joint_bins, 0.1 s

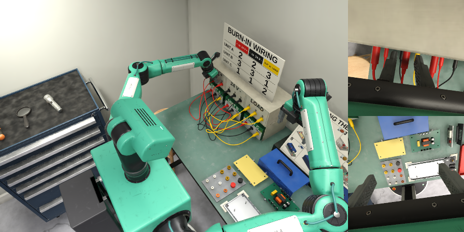R joints 97 21 -69 78 -88 114 -121, 645 -94 1215, 0 0 -100, 0 -100 0, 110. L joints 86 58 -91 68 85 -60 13, 755 534 971, 41 0 -91, 1 -100 0, 30. Torso joints 660. Base. Camera 1 -417 2004, 29 60 -75, 86 -50 -7

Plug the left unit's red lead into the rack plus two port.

128 128 128 128 128 128 128 255 130 130 129 131 128 126 129 70 128 128 128 128
